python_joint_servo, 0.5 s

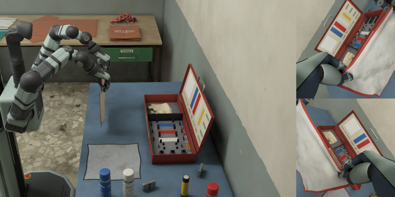R joints 158 22 63 90 68 -32 -30, 480 -104 274, 0 2 -100, 98 20 0, 0, tips 12 37 104, 19 41 105, 4 39 106, -10 38 102. L joints 153 22 73 88 76 -27 -33, 478 84 277, 1 0 -100, -98 21 -1, 0, tips 10 -35 104, 18 -41 105, 2 -39 106, -11 -38 102. Torso joints 555. Base. Camera 556 -1624 1132, 8 85 -52, 100 -8 3
right.servo_j([2.759, 0.387, 1.101, 1.578, 1.184, -0.553, -0.525])
right.gripper.move(0.000)
right.move_thumb(0.012, 0.037, 0.104)
right.move_index(0.019, 0.041, 0.105)
right.move_middle(0.004, 0.039, 0.106)
right.move_ring(-0.010, 0.038, 0.102)
left.servo_j([2.665, 0.392, 1.271, 1.535, 1.334, -0.475, -0.575])
left.gripper.move(0.000)
left.move_thumb(0.010, -0.035, 0.104)
left.move_index(0.018, -0.041, 0.105)
left.move_middle(0.002, -0.039, 0.106)
left.move_ring(-0.011, -0.038, 0.102)
torso.move(0.555)
base.move(0.000, 0.000, 0.000)

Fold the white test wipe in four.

right.servo_j([2.760, 0.385, 1.099, 1.576, 1.186, -0.554, -0.528])
right.move_thumb(0.016, 0.059, 0.092)
right.move_index(0.016, 0.025, 0.097)
right.move_middle(0.004, 0.032, 0.101)
right.move_ring(-0.011, 0.039, 0.102)
left.servo_j([2.663, 0.400, 1.272, 1.541, 1.332, -0.472, -0.575])
left.move_thumb(0.016, -0.060, 0.093)
left.move_index(0.016, -0.027, 0.099)
left.move_middle(0.004, -0.031, 0.102)
left.move_ring(-0.011, -0.039, 0.102)
base.move(0.000, 0.104, 0.000)
